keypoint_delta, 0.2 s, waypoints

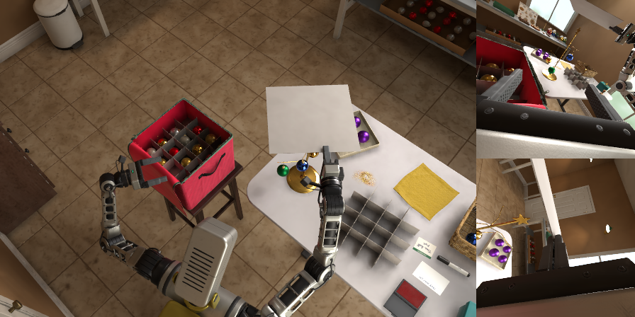R 258 1284 753, 0 8 100, -1 -100 8, 1. L -347 1519 816, 95 7 31, 32 -31 -90, 110. Base. Camera 2569, -3 87 49, 100 3 0

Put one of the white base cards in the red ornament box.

R463507530478494500478503499 L500501500
